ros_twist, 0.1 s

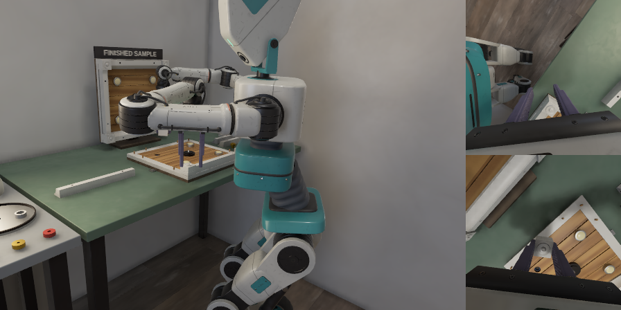R 523 -327 103, 0 0 -100, -99 -16 0, 41. L 289 48 95, 0 0 -100, 97 25 0, 53. Base. Camera -1 1104 476, 13 -94 -30, -99 -15 6

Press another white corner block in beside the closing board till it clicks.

right_twist: {linear: {x: 0.029, y: 0.057, z: 0.031}, angular: {x: 0.00, y: 0.00, z: 0.36}}
right_gripper: {position: 0.033}
left_twist: {linear: {x: 0.103, y: 0.023, z: 0.029}, angular: {x: 0.00, y: 0.00, z: -0.26}}
left_gripper: {position: 0.053}
cmd_vel: {linear: {x: 0.000, y: 0.000}, angular: {z: 0.00}}
